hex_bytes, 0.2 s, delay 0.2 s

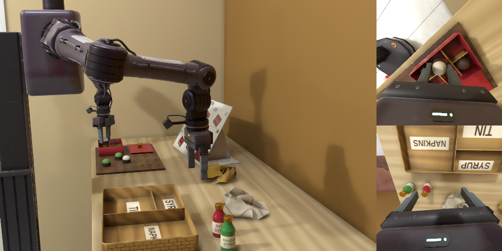R 22 386 1237, 0 100 0, -28 0 96, 110. L -425 501 2122, 0 100 0, 54 0 84, 39. Base. Camera 573, 0 20 98, 100 1 0

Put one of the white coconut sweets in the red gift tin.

8008008008008008000007FD7FE85F800800800A94800800800
